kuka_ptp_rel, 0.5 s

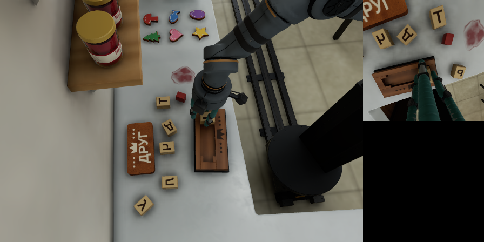R joints 40 -26 56 86 -12 39 -26, 619 -223 60, 8 -4 -100, 5 -100 4, 42. Torso joints 954. Base. Camera 824 82 839, -16 -38 -91, -90 44 -2

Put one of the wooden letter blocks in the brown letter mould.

PTP_REL {A1 0.13, A2 0.08, A3 1.54, A4 -0.10, A5 0.43, A6 -1.69, A7 0.30}
GRIP(29.4)
